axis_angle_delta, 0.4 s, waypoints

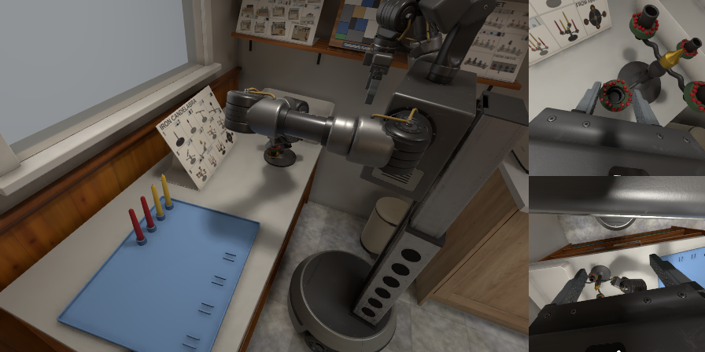R 210 15 462, 0 0 -100, -26 97 0, 110. L 508 20 150, 57 -36 -74, -53 -85 0, 55. Base. Camera 73 863 766, 37 -67 -64, -84 -54 8

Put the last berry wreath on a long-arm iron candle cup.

right position: 0.0 0.0 0.0
left position: 0.0 0.1 -1.0; gripper: 4.5
base: 0.0 0.0 0.0
